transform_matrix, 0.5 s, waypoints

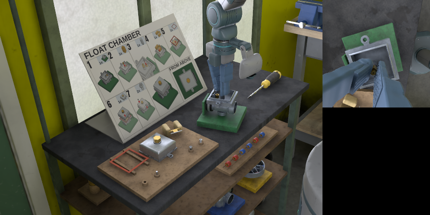R 503 -259 111, -1 0 -100, -92 39 1, 8. Base. Camera 19 759 745, 50 -69 -52, -83 -55 -7
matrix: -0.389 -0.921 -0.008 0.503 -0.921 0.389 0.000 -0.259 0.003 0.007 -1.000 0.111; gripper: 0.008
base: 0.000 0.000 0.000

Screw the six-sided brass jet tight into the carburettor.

matrix: -1.000 -0.003 -0.002 0.509 -0.003 1.000 -0.001 -0.255 0.002 -0.001 -1.000 0.110; gripper: 0.006
